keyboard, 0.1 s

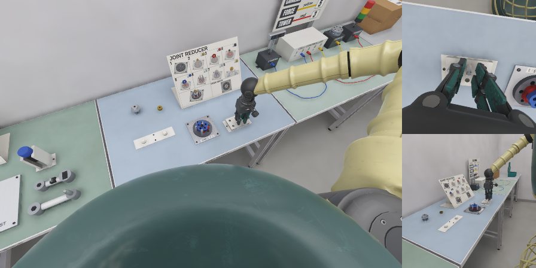R 215 791 559, 0 100 0, -97 0 -25, 23. Base. Head -12 60. Camera 853, 0 86 51, 100 0 0

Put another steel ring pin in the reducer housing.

> f1 s1 x23
